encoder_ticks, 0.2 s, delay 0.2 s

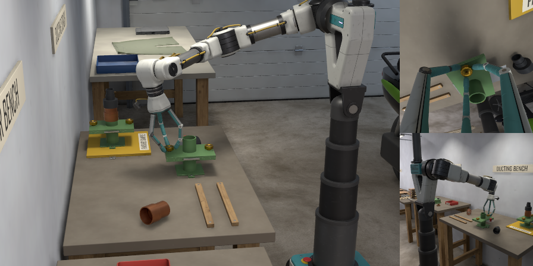R joints 72 16 -81 64 82 -93 -167, 634 -80 918, -21 1 -98, -81 -57 17, 35, tips 0 -24 199, 20 12 199, -21 12 199. Torso joints 476. Camera 921 1996 1707, -18 -93 -33, -98 19 0
2867,2228,1123,2774,2981,987,146,35,0,-24,199,20,12,199,-21,12,199,476

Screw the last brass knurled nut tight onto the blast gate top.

2864,2232,1126,2781,2981,987,168,31,0,-21,199,18,11,199,-18,10,199,476
